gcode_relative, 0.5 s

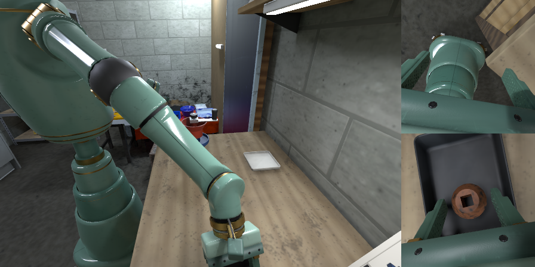R 195 -811 28, -17 -50 -85, -95 32 0, 66. L 348 -22 55, 0 0 -100, 0 -100 0, 110. Base. Camera 46 -913 473, 49 74 -46, 83 -56 -3

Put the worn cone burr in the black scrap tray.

T1 G91 G1 X-15.3 Y0.7 Z65.4 A0.0 B0.0 C0.0 S77.7
